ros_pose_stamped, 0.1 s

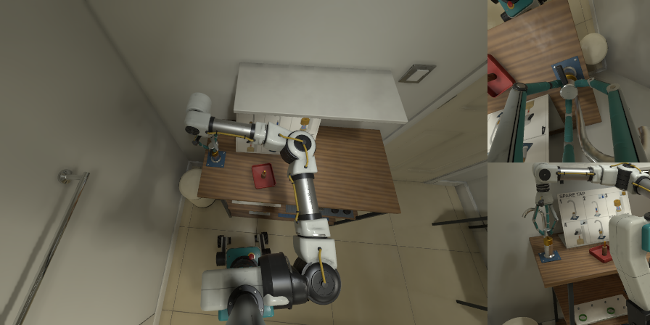R 611 120 141, 0 0 -100, 85 53 0, 30, tips 0 -20 199, 17 11 199, -20 12 199. Camera 157 -7 946, 41 -3 -91, -7 -100 0
pose: {position: {x: 0.6107, y: 0.1205, z: 0.1414}, orientation: {x: 0.486, y: 0.874, z: 0.000, w: 0.000}}
gripper: {position: 0.0297}
thumb: {thumb_x: 0.0000, thumb_y: -0.0204, thumb_z: 0.1987}
index: {index_x: 0.0172, index_y: 0.0107, index_z: 0.1990}
middle: {middle_x: -0.0200, middle_y: 0.0116, middle_z: 0.1990}

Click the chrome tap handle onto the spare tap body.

pose: {position: {x: 0.6109, y: 0.1206, z: 0.1293}, orientation: {x: 0.486, y: 0.874, z: 0.000, w: 0.000}}
gripper: {position: 0.0144}
thumb: {thumb_x: 0.0000, thumb_y: 0.0015, thumb_z: 0.1908}
index: {index_x: -0.0128, index_y: -0.0052, index_z: 0.1860}
middle: {middle_x: 0.0120, middle_y: -0.0064, middle_z: 0.1850}
